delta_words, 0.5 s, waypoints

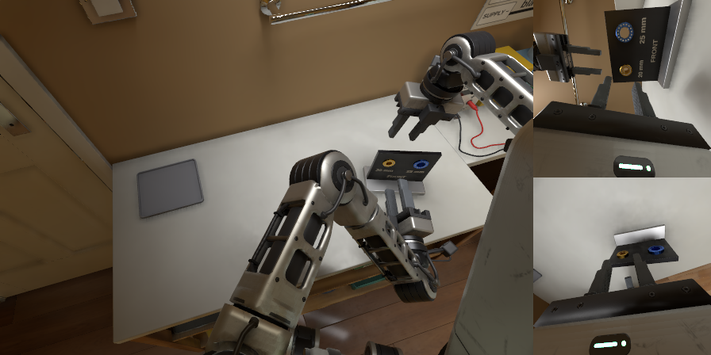R 293 520 448, -16 99 2, 99 16 -7, 39. L 272 586 337, 7 0 100, -28 96 2, 37. Base. Camera 690, -3 84 54, 100 4 0

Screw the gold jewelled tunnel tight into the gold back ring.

R up 3 tipleft 1 L away 1 tipaway 0 B500500500
